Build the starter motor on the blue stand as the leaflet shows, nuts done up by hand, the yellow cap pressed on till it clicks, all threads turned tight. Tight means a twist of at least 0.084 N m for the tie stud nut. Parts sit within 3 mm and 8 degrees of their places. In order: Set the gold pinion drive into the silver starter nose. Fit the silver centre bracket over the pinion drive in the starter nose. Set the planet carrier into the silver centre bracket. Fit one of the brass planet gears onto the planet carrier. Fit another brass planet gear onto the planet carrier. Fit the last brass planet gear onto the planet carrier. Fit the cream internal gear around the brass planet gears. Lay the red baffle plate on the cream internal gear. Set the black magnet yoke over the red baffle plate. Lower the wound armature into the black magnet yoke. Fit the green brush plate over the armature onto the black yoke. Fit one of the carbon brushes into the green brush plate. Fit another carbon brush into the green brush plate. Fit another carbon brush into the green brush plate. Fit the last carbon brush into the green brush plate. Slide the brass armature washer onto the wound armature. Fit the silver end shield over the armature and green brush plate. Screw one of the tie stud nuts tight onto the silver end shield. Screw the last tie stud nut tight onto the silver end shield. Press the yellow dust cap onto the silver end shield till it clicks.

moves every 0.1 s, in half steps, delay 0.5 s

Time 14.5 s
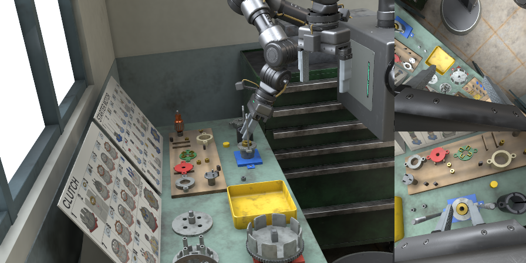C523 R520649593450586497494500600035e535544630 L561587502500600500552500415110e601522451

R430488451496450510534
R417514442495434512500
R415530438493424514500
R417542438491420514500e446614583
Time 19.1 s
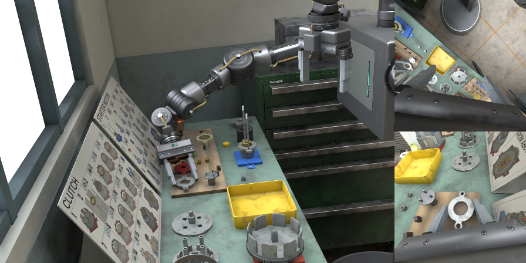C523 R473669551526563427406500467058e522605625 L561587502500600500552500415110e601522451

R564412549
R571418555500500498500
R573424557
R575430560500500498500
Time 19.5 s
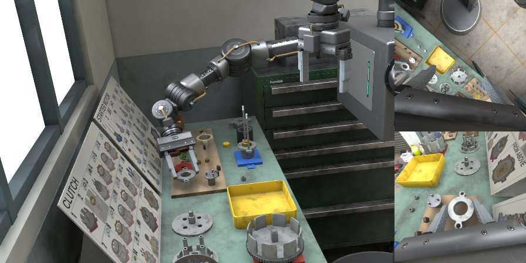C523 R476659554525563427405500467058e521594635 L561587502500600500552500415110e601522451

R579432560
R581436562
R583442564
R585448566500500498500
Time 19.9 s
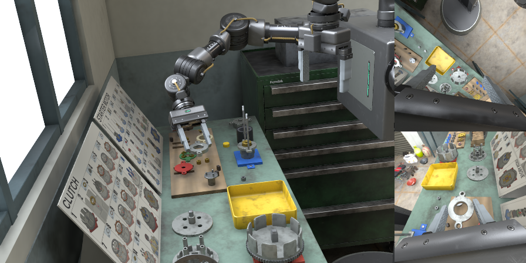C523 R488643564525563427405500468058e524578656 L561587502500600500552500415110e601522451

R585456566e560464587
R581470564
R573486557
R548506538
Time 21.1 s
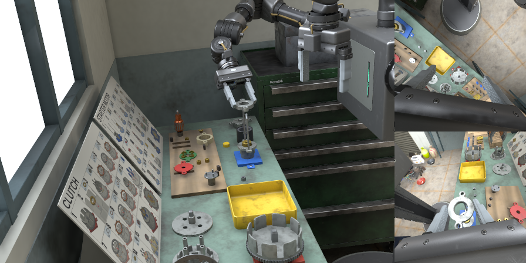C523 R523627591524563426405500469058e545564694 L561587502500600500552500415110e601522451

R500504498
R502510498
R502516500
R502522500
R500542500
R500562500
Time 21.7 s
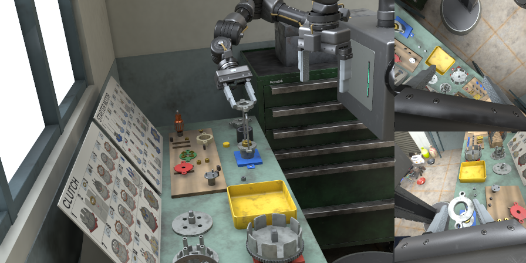C523 R523627591524563426405500469058e545564694 L561587502500600500552500415110e601522451

R500580500e479538489
R500584500
R500586502
R500578502
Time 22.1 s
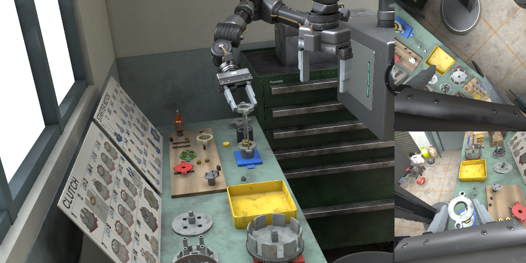C523 R523630591524563426405500469058e543567694 L561587502500600500552500415110e601522451

R500560500e488546497
R500540500e494538502
R500524500
R500518500
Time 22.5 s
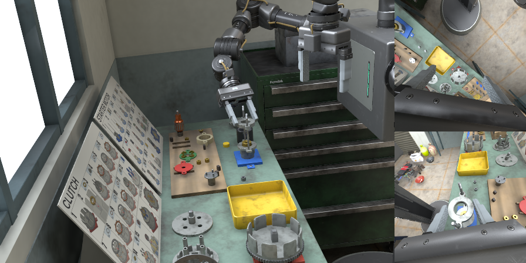C523 R523646591524563426405500469058e539575692 L561587502500600500552500415110e601522451

hold
R500504500
hold
hold
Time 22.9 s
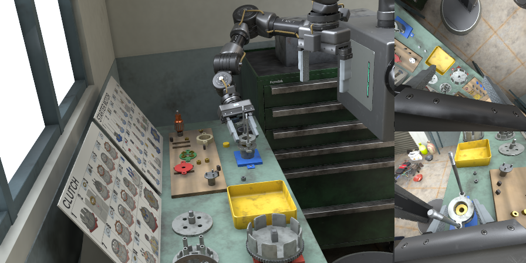C523 R523657591524563426405500469058e538583692 L561587502500600500552500415110e601522451

hold
R502500500500500500510
R502500500500500500506
hold
hold
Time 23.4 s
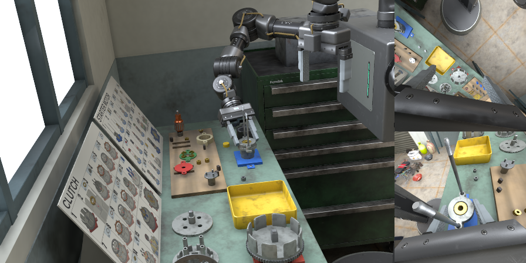C523 R523659591524563426405500469058e537584691 L561587502500600500552500415110e601522451

hold
hold
hold
hold
R500484500
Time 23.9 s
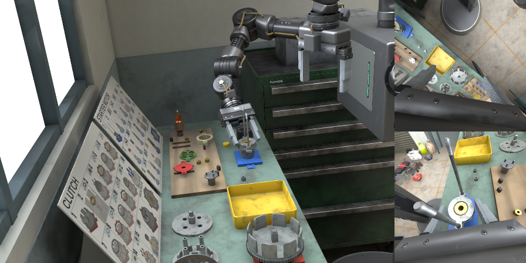C523 R523659591524563426405500469064e537584691 L561587502500600500552500415110e601522451

R500466500
R500436500
R500418498
R500412494500502500500
R499420484502508500500
R492432460506530500500
R485444439510552502500e497450474
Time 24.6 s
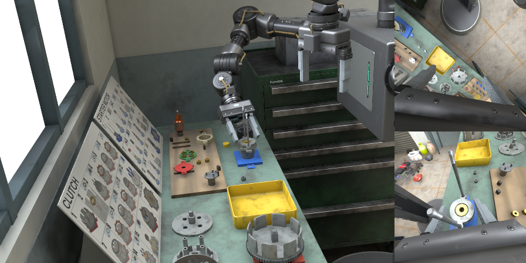C523 R523653591524563426405500469064e539580692 L561587502500600500552500415110e601522451

R476460423514568501500e481442447
R468474419514574499500e470434415
R460492420516576497500
R454506424516578495474
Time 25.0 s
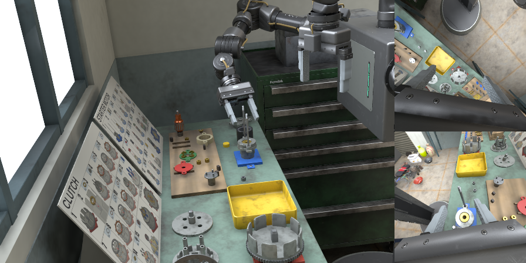C523 R522637588518564426403500477064e541572693 L561587502500600500552500415110e601522451

R450520428514578493500
R447532436514580493500
R443542445514578491500e489466310
R442550453512578489500e499486316
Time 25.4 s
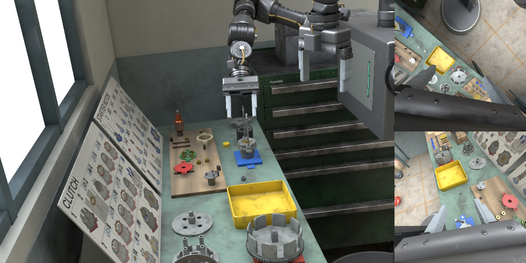C523 R517632573483572432403501524064e536560678 L561587502500600500552500415110e601522451

R442556461509578488500
R444558467509578488500
R451556474507570488500
R461548482504560490500
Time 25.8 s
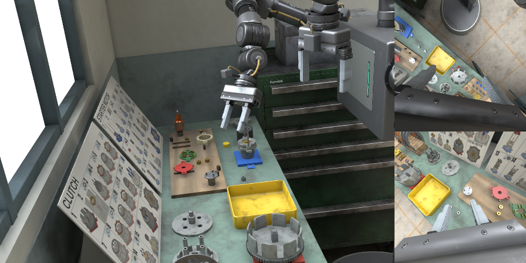C523 R507637560457579456429500570038e531550644 L561587502500600500552500415110e601522451

R473536489502542492500
R484522495502526494500
R492512498502514498500
R498504500500506500500
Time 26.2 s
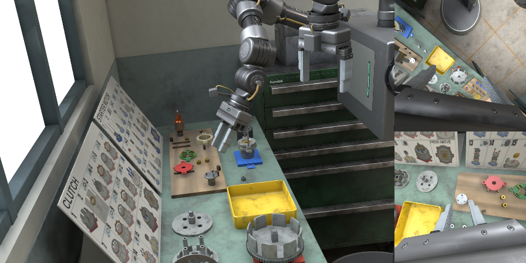C523 R496647552449584485471500596038e532555614 L561587502500600500552500415110e601522451

hold
hold
hold
hold
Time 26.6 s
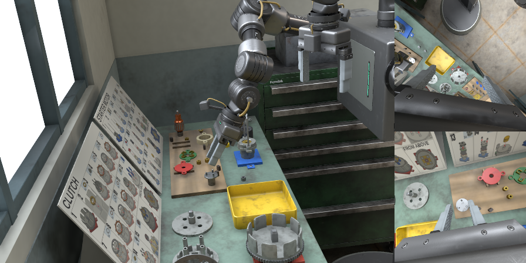C523 R492653550450587497493500600038e533561605 L561587502500600500552500415110e601522451

hold
R498510502
R498520502e490522504
R498534504e484538507
R498540502
R500538502
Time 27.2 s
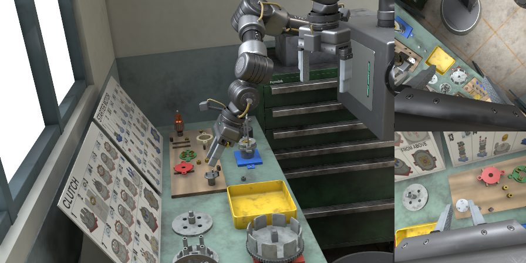C523 R492653550450587497493500600038e533561605 L561587502500600500552500415110e601522451

R500526500
hold
hold
hold
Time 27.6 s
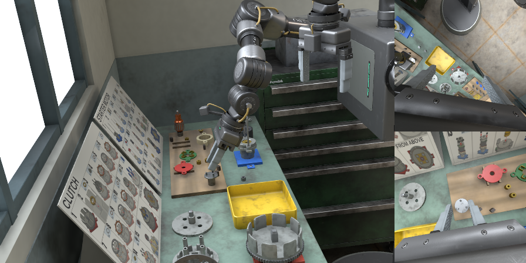C523 R492659551450587497493500600038e531567605 L561587502500600500552500415110e601522451

R500500502500500500462
hold
hold
hold
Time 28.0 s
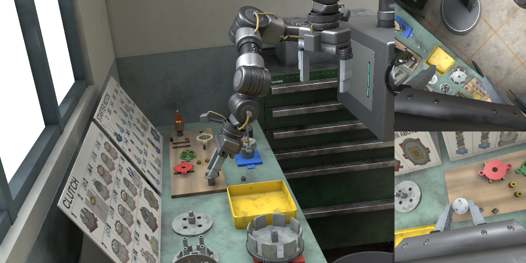C523 R492662551450587497493500600038e530570605 L561587502500600500552500415110e601522451

hold
hold
R502482500
R502462500
R500436500
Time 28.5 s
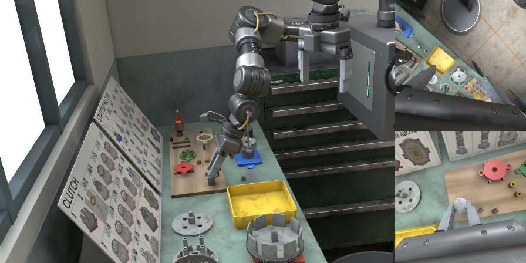C523 R492662551450587497493500600027e530570605 L561587502500600500552500415110e601522451

R502418502
R513414515
R526422535
R543430558
R556432575e516430573
R564436587e528418577
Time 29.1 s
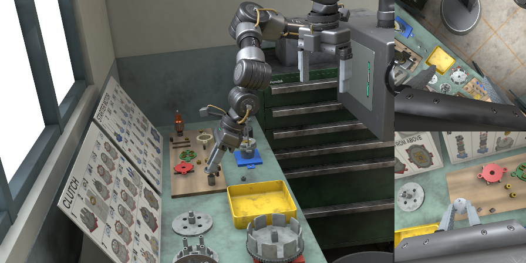C523 R492653551450587497493500600027e532563607 L561587502500600500552500415110e601522451

R566444591e540414574
R571452593500502498500e540426576
R571462595e534444578
R571476595e530458575
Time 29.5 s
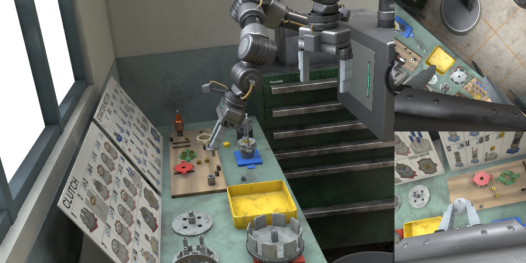C523 R498638558450586496493500600027e534550618 L561587502500600500552500415110e601522451

R564496589502502498500
R547530564
R528564537
R513590513
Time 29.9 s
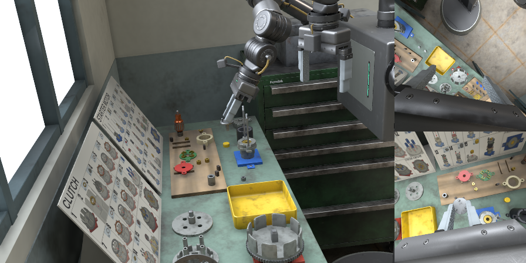C523 R511627576450586496494501600027e541535633 L561587502500600500552500415110e601522451

R504598504
R502580500e470546455
R502552502e490518462
R502522502e503498478
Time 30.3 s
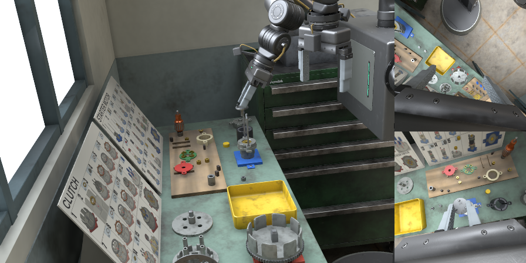C523 R522629592450586497494500600027e541535640 L561587503500600500552500415110e601522451

R502506500
hold
hold
hold
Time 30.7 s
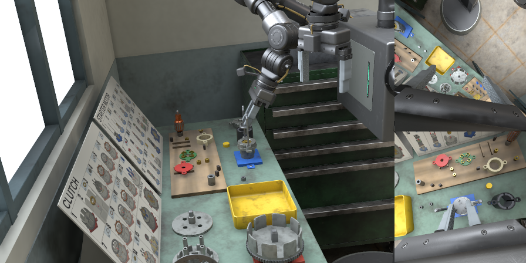C523 R522646592451587497494500600027e535544632 L561588502500600500552500415110e601522451

hold
hold
R500506500
R498512502500502500500
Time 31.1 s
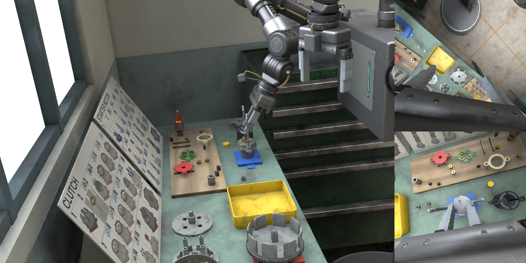C523 R523647593450587497494500600027e535544631 L561587502500600500552500415110e601522451

R498516502
R498516500
R500524500
R500532500
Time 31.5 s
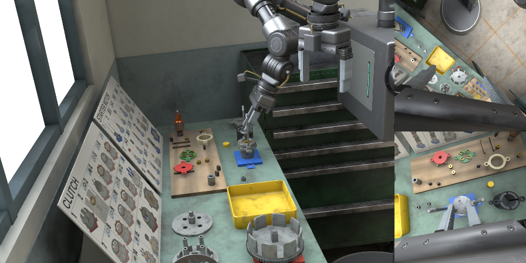C523 R523647592450587497494500600027e535544631 L561587502500600500552500415110e601522451

R500530500
R500520500
R500508500
hold
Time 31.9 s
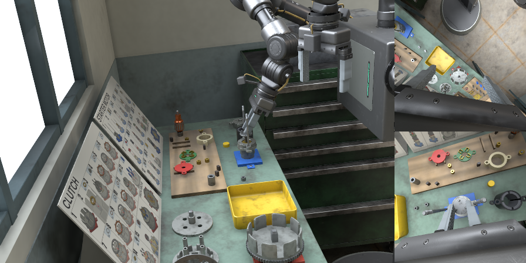C523 R522651593450587498495500600027e533547629 L561587502500600500552500415110e601522451

hold
hold
hold
R500500500500500500510
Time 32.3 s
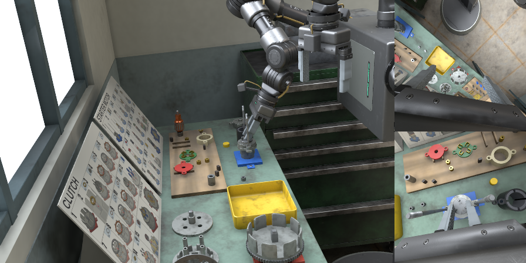C523 R522656593450587498495500600027e531551627 L561587502500600500552500415110e601522451

R500500500500500500506
hold
hold
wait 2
R500486502
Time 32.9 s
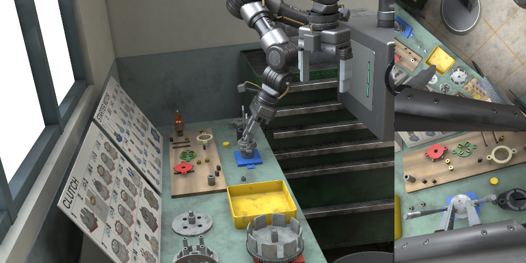C523 R522656592450587498495500600032e531551627 L561587502500600500552500415110e601522451

R500466502
R500434500
R500410498e544422540
R492402498500496500500e549422554
R476412497500490500492
R445438491500478500500
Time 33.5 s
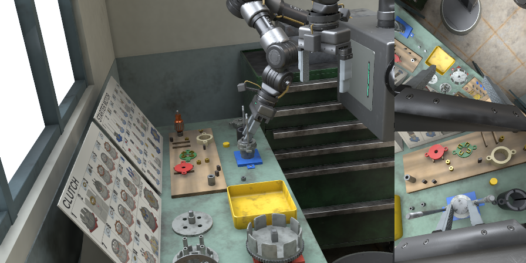C523 R522654593451587498495500600033e532551628 L561587502500600500552500415110e601522451

R415466486500468500500
R395500485498460500500e472552581
R391524485498456500500
R397544485500454502500
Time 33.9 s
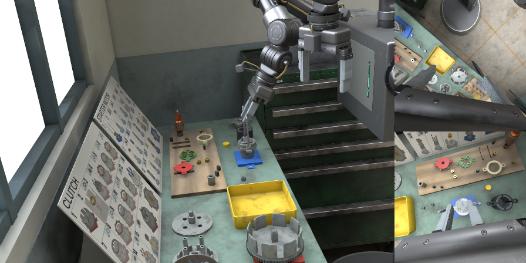C523 R520636592450587496492500600029e541536638 L561587502500600500552500415110e601522451

R405560485500454502500
R417576486500454502500
R429588489498454502500e469588524
R451590490498458502500
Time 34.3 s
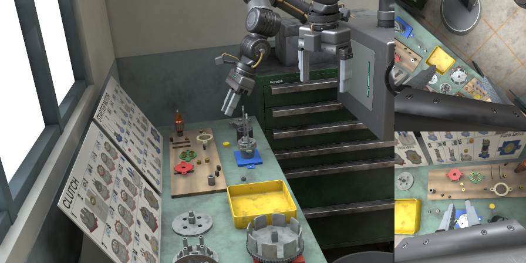C523 R502633589454587484468500595025e537543654 L561587502500600500552500415110e601522451

R472584493498464502500
R488564495500474502500
R498544496500484500500
R502520498500492500500
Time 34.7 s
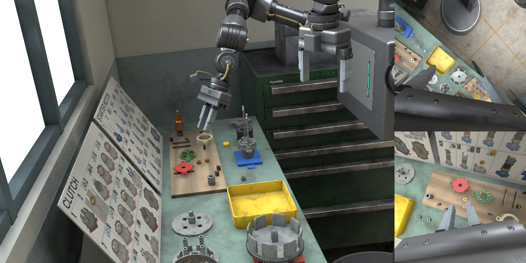C523 R485647586460587471440500580025e529560660 L561587502500600500552500415110e601522451

R502508500
hold
hold
hold
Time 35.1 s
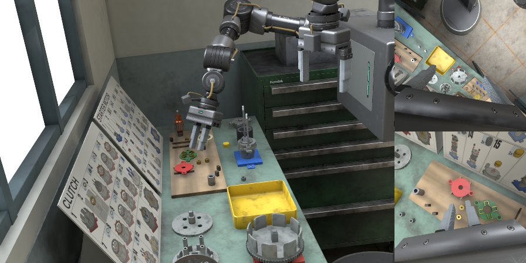C523 R481660585466587463426500568025e526571662 L561587502500600500552500415110e601522451

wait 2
R500508500
R500520500
R500534500
R502540500
R502534500
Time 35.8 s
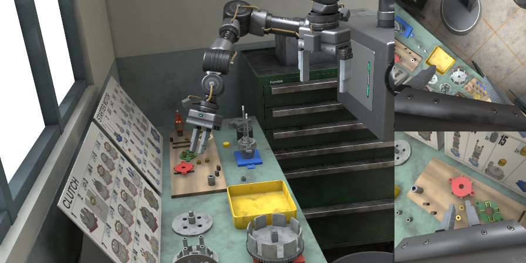C523 R481661585467587463425500567025e526572662 L561587502500600500552500415110e601522451

R500524500
hold
R500504500
hold
